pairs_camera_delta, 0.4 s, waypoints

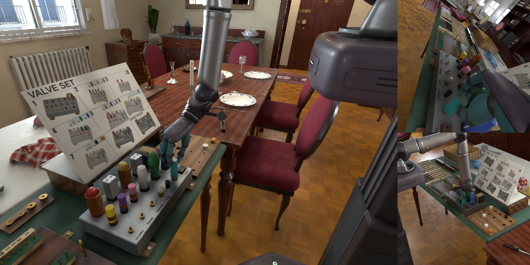R -77 88 704, -15 92 37, -71 16 -68, 16, tips 14 31 124, 24 62 125, 6 62 124, -9 40 59, -21 40 54. Base. Camera 558, 2 -87 -49

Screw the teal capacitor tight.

position x=+1 y=+0 z=-1 rotation rx=-1.1 ry=+37.0 rz=+20.5 grip=-15 thumb thumb_x=+5 thumb_y=+29 thumb_z=-12 index index_x=-3 index_y=-16 index_z=-6 middle middle_x=+0 middle_y=-14 middle_z=-6 ring ring_x=-1 ring_y=+1 ring_z=-2 little little_x=+0 little_y=+2 little_z=-3 | base forward=+0 left=+0 turn_left=+0.0
